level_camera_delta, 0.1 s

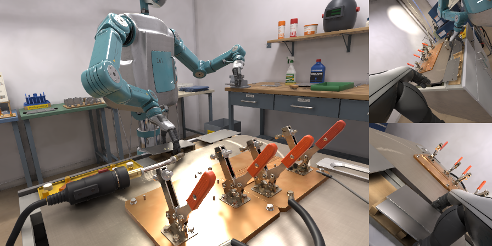R -76 312 856, 6 99 -8, 60 -10 -79, 77, tips 15 4 125, 21 98 126, 4 93 126. L 286 112 1279, -3 98 -17, 16 18 97, 96, tips 15 12 123, 21 -106 124, 4 -106 125. Base. Camera 1119, -1 24 97, 100 6 0

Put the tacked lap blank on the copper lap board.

R500496500500500500485t501523499i500482502m500493500 L500500500
